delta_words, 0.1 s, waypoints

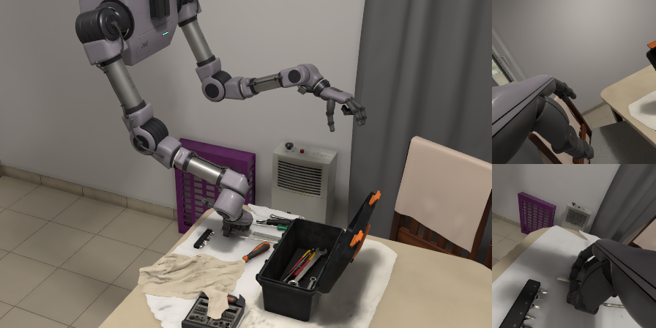R -52 1168 1669, -22 97 14, 52 0 86, 0, tips 15 37 108, 21 52 110, 5 44 66, -12 42 59, -28 39 53. L 331 889 1888, 26 88 -39, -82 41 40, 89, tips 15 4 124, 25 -98 125, 5 -102 125, -11 -40 66, -27 -38 60. Base. Camera 1168, 0 48 88, 100 0 0

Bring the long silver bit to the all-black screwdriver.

R up 8 tipaway 0 open 1t501504498i500496497m500500500r500499500l500499500 L left 18 down 27 away 11 tipaway 4 cw 6 tipleft 1 close 19t500489500i499510500m500511500r500500500l500500500 B500500500
